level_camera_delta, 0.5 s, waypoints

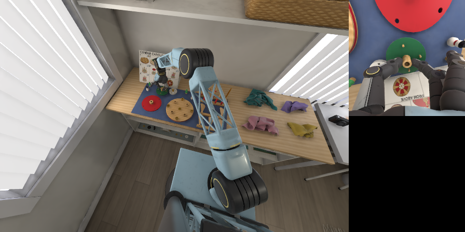R -119 825 797, -6 100 4, -86 -7 51, 18, tips 0 -22 175, 30 105 171, 0 19 177, -30 105 171. Base. Camera 899, 0 86 51, 100 0 0

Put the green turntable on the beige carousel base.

R584466394500500500485t500513495i500491504m500479492r500491504 B500500500
